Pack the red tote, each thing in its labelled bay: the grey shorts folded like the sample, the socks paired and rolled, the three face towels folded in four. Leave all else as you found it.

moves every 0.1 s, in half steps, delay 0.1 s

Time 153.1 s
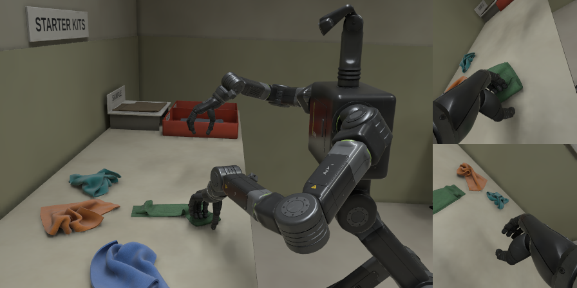C517 R487600617491600499401491485040t515519624i521574625m504574625r487575622l472577609e572572673 L498645522496600507548508413050t515486624i521421625m504421625r487420622l473419610e546595428

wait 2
L500500500t500495500i500505500m500505500r500505500l500503499
L499502502e496494501
L499502504502500501500t500495500i500505500m500505500r500505500l500504500
L499502504t500497500i500502500m500501500r500505500l500506500
Lt500492499i500504500m500502500r500505500l500506500
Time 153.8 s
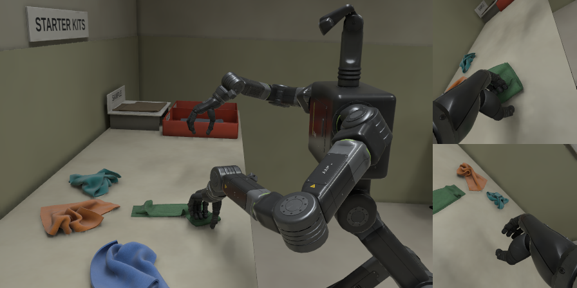C517 R487600617491600499401491485040t515519624i521574625m504574625r487575622l472577609e572571673 L497645523495600508548509413041t515481624i521425625m504426625r487425622l473422609e545595428

Lt500499500i500501500m500501500r500502500l500502500
Lr500498500l500497500
Li500499500r500497500l500497500
Lm500499501r500497499
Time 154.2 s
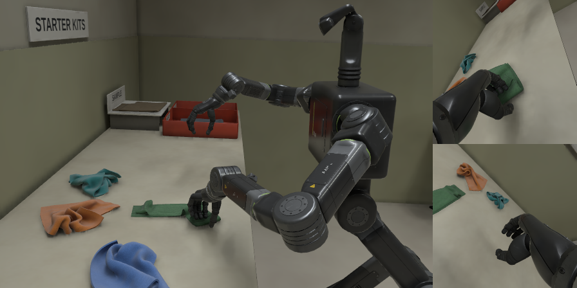C517 R487600617491600499401491485040t515519624i521574625m504574625r487575622l472577609e572571673 L497645523495600508548510413036t515478624i521427625m504427625r487428622l473426609e545595428

hold
Lt500499500i500501500m500500501r500501500l500501500
L501502498t500495500i500505500m500505500r500504500l500505500
L500502500502500501500
L499502502t500495500i500505500m500506500r500505500l500505500
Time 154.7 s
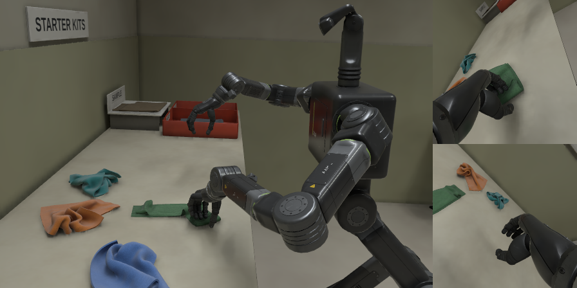C517 R487600617491600499401491485040t515519624i521574625m504574625r487575622l472577609e572571673 L497645524495600508548510413032t515477624i521429625m504429625r487428621l473427609e545595428

L497502501504500501500t500496500i500505500m500505500r500504500l500505500
L497502503504500501500t500496500i500505500m500505500r500504500l500505500
L497504503506500502500t500496500i500505500m500506500r500504500l500505500
L497502503t500496500i500505500m500505500r500504500l500505500
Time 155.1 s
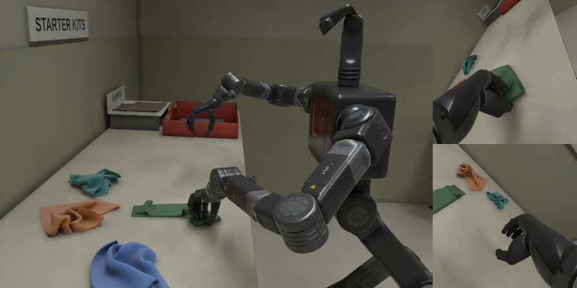C517 R487600617491600499401491485040t515519624i521574625m504574625r487575622l472577609e572571673 L496645525494599511548513413021t515471624i521435625m504435625r487434621l473433609e545596428

L497502501t500496500i500505500m500505500r500504500l500505500
L499502504498500499500t500495500i500505500m500506500r500504500l500505500
L499502504496500499500t500495500i500506500r500504500l500505500
L497502503494500498500t500495500i500506500m500506500r500504500l500505500
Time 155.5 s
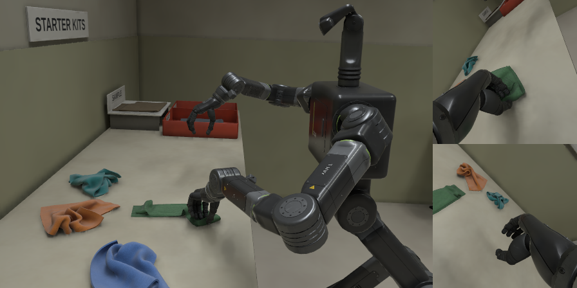C517 R487600617491600499401491485040t515519624i521574625m504574625r487575622l472577609e572571673 L496645526493599512547514413011t515467625i521441626m504441626r487439621l473440609e545596429

L497502501495500496500t500494500i500506500m500506500r500504500l500505500
L499502502t500494499i500507499m500506499r500504500l500505500
L500502500t500493499i500507499m500507499r500504500l500505500
L501504498498500499500t500495499i500507498m500507499r500504500l500505500
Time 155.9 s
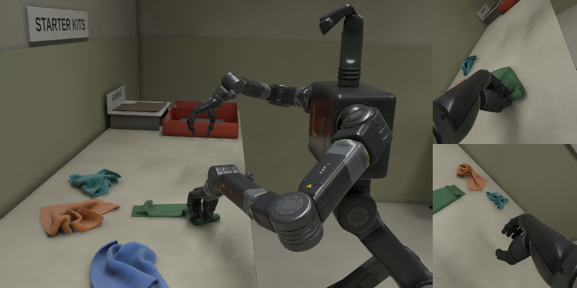C517 R487600617491600499401491485040t515519624i521574625m504574625r487575622l472577609e572571673 L495645527494599510548511413003t515464625i521446626m504446626r487444621l473446609e543596431

Lt500497499i500507498m500507499r500504500l500504500
Lt500490497m500503498r500507500
Lt501484495i499508497m501503497
Lt501479493i499510496m501504497
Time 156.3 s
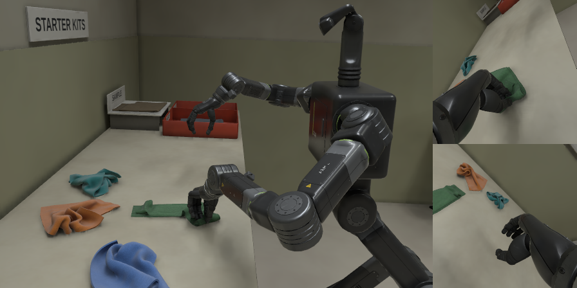C517 R487600617491600499401491485040t515519624i521574625m504574625r487575622l472577609e572571673 L495645527494599510547511413001t516465626i522449626m503449626r487450622l473451609e543596431

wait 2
Lr500501500
hold
L501502496499500497500
L503500497495498496500
L504496495491498495500
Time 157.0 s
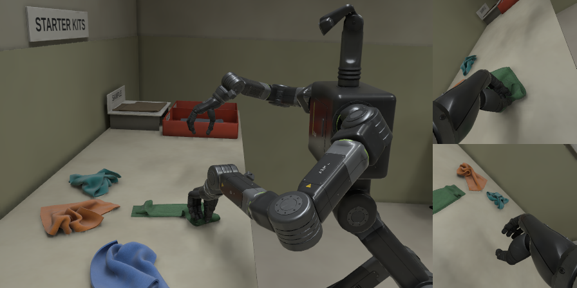C517 R487600617491600499401491485040t515519624i521574625m504574625r487575622l472577609e572571673 L495645527495599509547511413000t516463625i522448626m504448626r487453622l473451609e543596431

L504492493487498494500
L506486489484498491500
L506482489480498489500
L505478491477496486500
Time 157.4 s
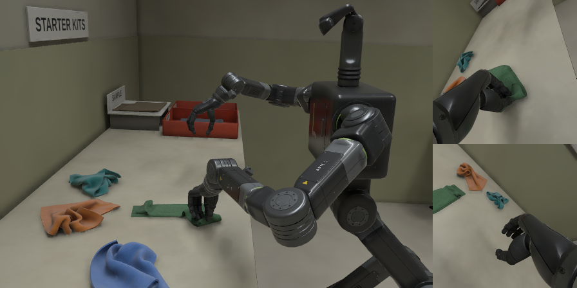C517 R487600617491600499401491485040t515519624i521574625m504574625r487575622l472577609e572572673 L496644526499600502549502413000t516463625i522448626m504448626r487453622l473451609e541595432

L502480494473496485500
L500482500470494482500
L497484503470492482500
L496484505472490482500
